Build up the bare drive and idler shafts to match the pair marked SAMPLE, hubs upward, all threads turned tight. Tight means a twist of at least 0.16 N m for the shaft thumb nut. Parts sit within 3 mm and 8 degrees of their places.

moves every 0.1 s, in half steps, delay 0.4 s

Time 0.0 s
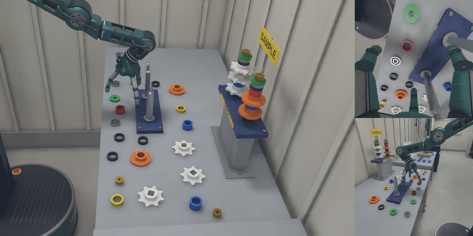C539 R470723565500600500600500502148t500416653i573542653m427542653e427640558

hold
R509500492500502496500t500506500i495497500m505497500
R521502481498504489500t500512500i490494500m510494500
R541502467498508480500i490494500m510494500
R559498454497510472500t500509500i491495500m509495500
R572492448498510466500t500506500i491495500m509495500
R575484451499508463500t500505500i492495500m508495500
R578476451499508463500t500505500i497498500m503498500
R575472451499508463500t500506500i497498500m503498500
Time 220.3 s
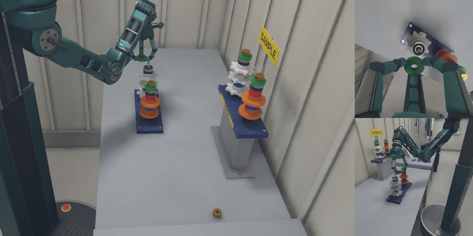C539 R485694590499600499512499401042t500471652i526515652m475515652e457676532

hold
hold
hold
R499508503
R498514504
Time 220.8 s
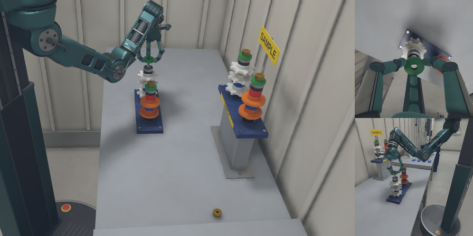C539 R489696590500600500511500401042t500471652i526515652m475515652e457676531

R499520503
R500522500
R500522500
R500520500
R499520498
R499516498
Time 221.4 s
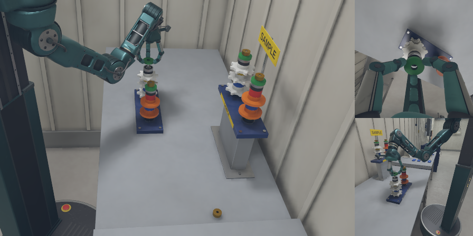C539 R489699591500600500511500401042t500471652i526515652m475515652e456678530

R500508500
hold
hold
hold
hold
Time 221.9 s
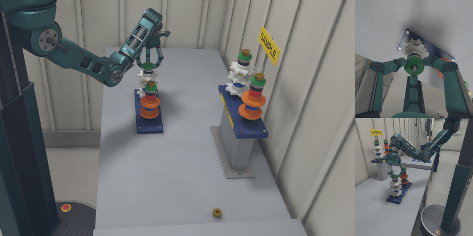C539 R489704591500600500511500401042t500472652i526515652m474515652e455680529

R499500503
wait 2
R499502503t500504499i494497498m506497499
Rt500501500i498499500m502499500
Rt500499500i501500500m499500500
R499500503t500499500i501501500
Rt500498500i502501500m499501500
R500494500t500497500i502501500m498501500
R501478497t500493500i505503500m495503500
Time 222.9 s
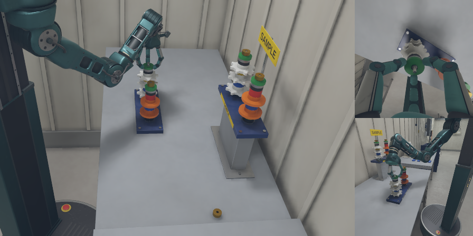C539 R489704591500600500511500401044t500471653i527515653m473515653e455680529

R505460492500502500500t500493500m494503500
R516450472500510500500m496502500
R528452449500518500500
R541466424500524500500
R550482408500528500500
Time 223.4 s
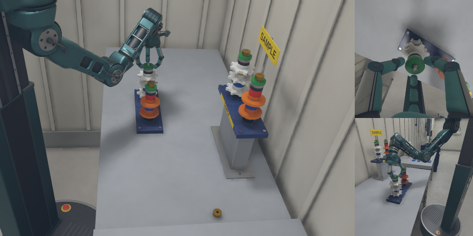C539 R489702591500600500511500401053t500466653i531518653m470517653e456678530

R553494401498530501500
R552500399498530501500
R550504400498532501500
R549508401500532500500
R546516401498532501500
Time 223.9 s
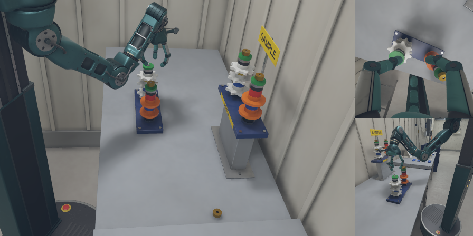C539 R499693574500600501492501400059t500462653i533519653m467519653e462681522

R543524400498530501500
R541530401497530499500
R540534402499532498500
R541536404499532498500
R541536404500532500500
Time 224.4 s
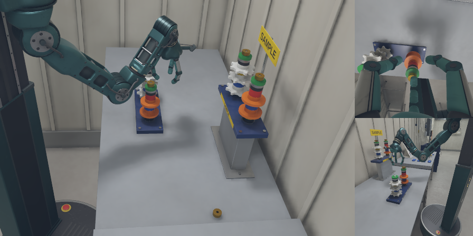C539 R511695547499600501464500407059t500462653i533519653m467519653e466686507

R540536402498532501500
R540536402498532501500
R538538403499530498500
R538538403499530498500
R538536403499532498500
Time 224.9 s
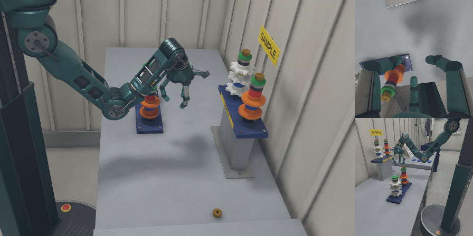C539 R522704521499600501438500421059t500462653i533519653m467519653e464691492

R541536404499532498500
R541538404499532498500
R541536404499532498500
R539536405500532500500
R540536402499530498500
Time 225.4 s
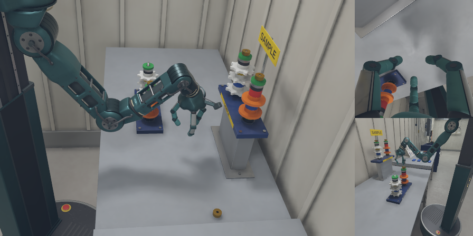C539 R532714496500600501418500442059t500462653i533519653m467519653e463693481

R540536402499530498500
R540536402499532498500
R541536404499532498500
R541536404497532499500
R540536407499532498500
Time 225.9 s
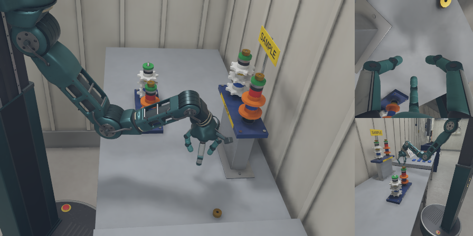C539 R544725467500600501405500470059t500462653i533519653m467519653e466691471

R536534411499528498500
R528524430499522498500
R521516453499516498500
R512508477
hold
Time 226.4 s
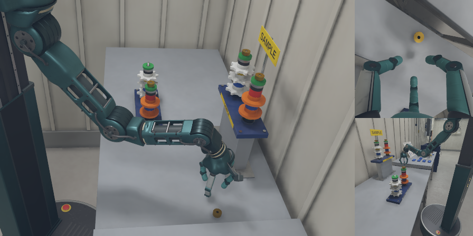C539 R554735442499600501400499499059t500462653i533519653m467519653e474682461

hold
hold
R499514503t500503500i497498500m503498500
R501530502t500505500i495497500m505497500
R499546503498500501500t500505500
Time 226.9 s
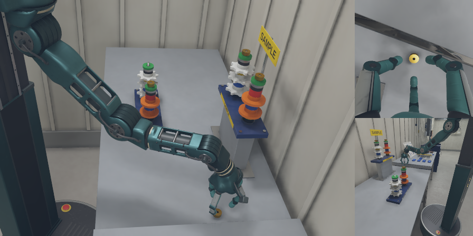C539 R556737435500600501400500506059t500462653i533519653m467519653e476678458

R501550502t500505500i495497500m505497500
R500544500t500505500i495497500m505497500
R500528500t500505500i495497500
R499514498t500505500i495497500m505497500
Rt500505500i495497500m505497500
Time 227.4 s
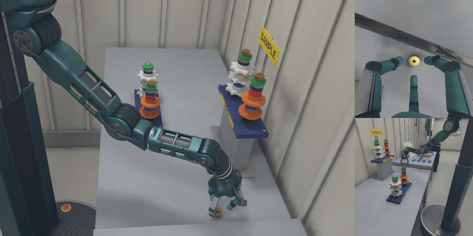C539 R556744436499600500400499506050t500467653i529517653m472516653e477677458

Rt500505500i495497500
Rt500505500i495497500m505497500
Rt500505500i495497500m505497500
Rt500505500i499499500m505497500
Rt500500499m502499500
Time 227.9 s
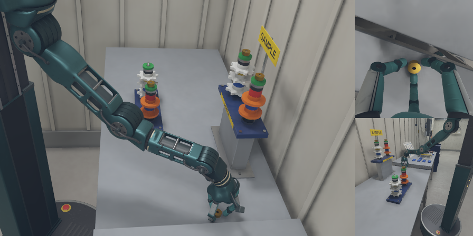C539 R556749436500600500400500506032t500476652i521512653m479512653e478676458

Rt500504498i493496497m505497497
Rt500507496i488493494m509495495
Rt500508497
Ri490494495
hold
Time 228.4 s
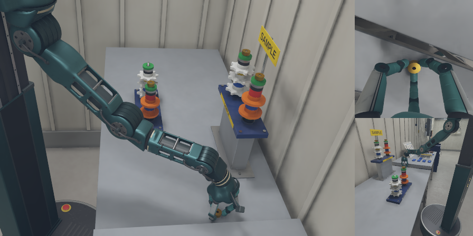C539 R556749436500600500400500506027t500478653i519511653m482510653e478677458

hold
hold
hold
R502498499
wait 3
R499484503t500506498i492495497m507496497
R498464508500498500500i493495497
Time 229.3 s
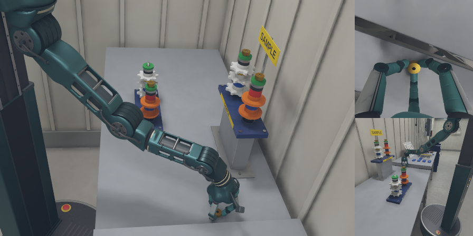C539 R556749436500600500400500506025t500479652i518510652m483510652e478676458

R490446527500490500500i493495497m506496497
R481436551500482500500t500505498i493495497m505497497
R472440575500472500500t500506498i492495497m506496497
R465450590500466500500i492494496m507496497
R462460597501462502500t500507498i491494496m508495497
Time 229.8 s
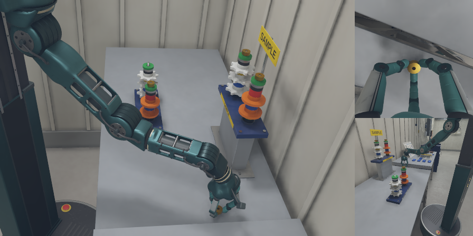C539 R556743438500600500400500503025t500479652i518511653m483510652e476680460

R462464601501460502500i491494496
R462466601501460502500i492494496m507495497
R462466601501462502500i492494496
R462464601501460502500
R462464601501460502500
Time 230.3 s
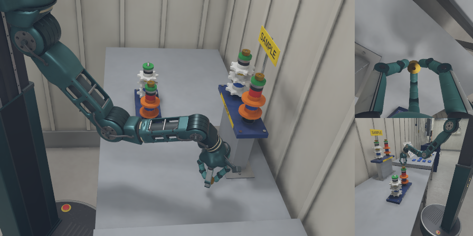C539 R547730461501600500404501473025t500479653i518511653m483510652e467690469

R462464601501460502500
R462466601501462502500
R462466601501462502500
R462466601501460502500
R462464601501460502500
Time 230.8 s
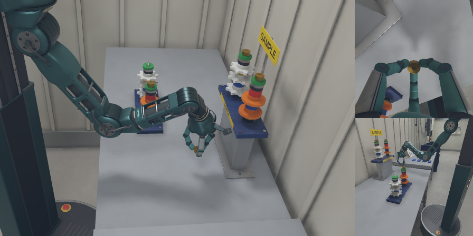C539 R537721487501600499419500441025t500479653i518511653m483510652e464693479

R462464601501462502500
R464464600500462500500i492494496
R464464600500462500500i492494496
R461466600501462502500i492494496
R461466600501462502500i492494496
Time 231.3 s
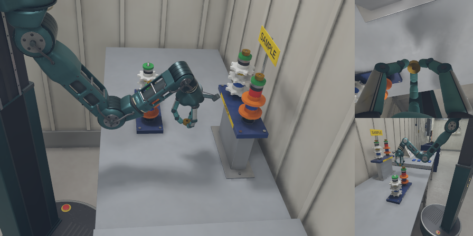C539 R527711514500600499445500417025t500479653i518511653m483510652e464692489

R461464600501462502500i492494496
R461464600503462501500i492494496
R460468598503462501500i492494496
R456470598500462500500i492494496
R453474598500464500500t500507497i492494496
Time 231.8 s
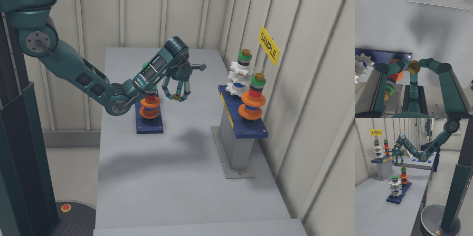C539 R517702540500600499477499403025t500479653i518511653m483510652e467687503

R448478596501464502500i492494496
R444482594503464501500i492494496
R441486593502464499500i492494496
R440492591500464500500i492494496
R443498585500464500500i492494496
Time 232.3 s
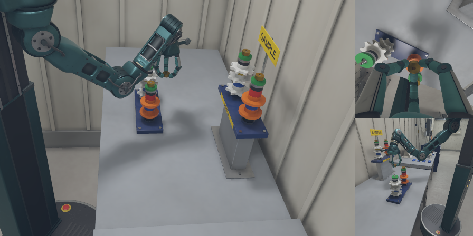C539 R504695569500600499514499401025t500479653i518511653m483510652e466679519

R455508561503472501500i492494496
R471514538503482501500i493494496
R486510515i493494496
R495502503500496500500i493494496
Ri493494496
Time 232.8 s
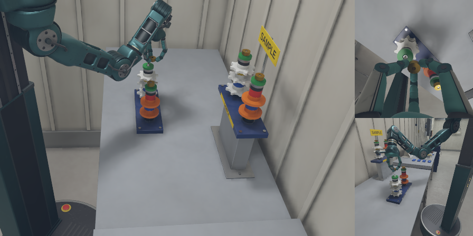C539 R491694589501600499541499409025t500479653i518511653m483510652e461673532

Ri492494496
R500502500i492494497
R501506497501500502500i493494497
R501512497i493494497
R501516497i492493496
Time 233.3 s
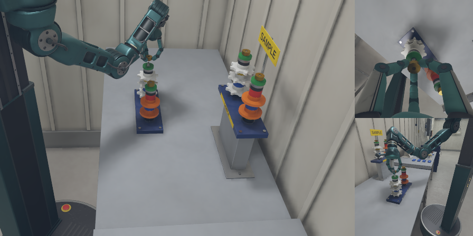C539 R489695591500600500545500411025t500479653i518511652m483510652e460673533

R499518498i492493496
R500518500i492493496
R500514500i492493496
R500508500i492493496
R500502500i493494496
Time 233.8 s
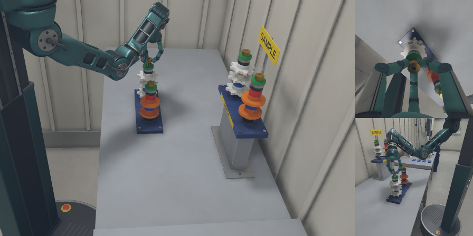C539 R489699590500600500545500411025t500479653i518511653m483510652e460674531

Ri493494496
Ri493494496
R500502500500506500500t500508497i491493496m509495496
R500502500500532500500t500511495i487490494m513492493
R500502500500558500500i487490494
R500502500500572500500i487490493
